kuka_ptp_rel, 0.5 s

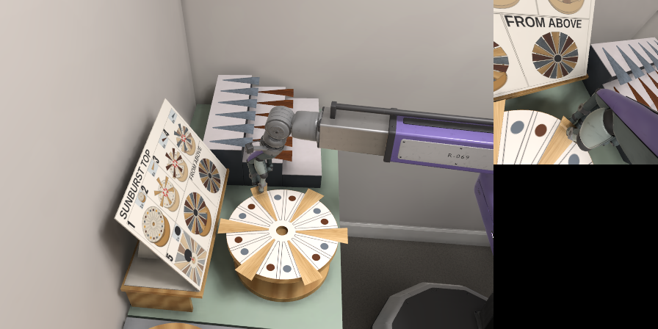R joints 8 88 140 -2 -73 49, 720 -67 151, -11 44 -89, 58 -70 -42, 0, tips 15 40 122, 24 55 121, 6 52 123, -8 29 64, -18 31 56. Torso joints 691. Base. Camera 602 826 1109, 12 -71 -69, -99 -13 -4

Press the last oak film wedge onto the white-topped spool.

GRIP(25.0)
SET_thumb({thumb_x -0.7, thumb_y -10.8, thumb_z 0.5})
SET_index({index_x 0.1, index_y 13.8, index_z 2.2})
SET_middle({middle_x -0.4, middle_y 19.2, middle_z -1.6})
SET_ring({ring_x 0.1, ring_y 0.9, ring_z 10.1})
SET_little({little_x 0.6, little_y 0.9, little_z 9.6})
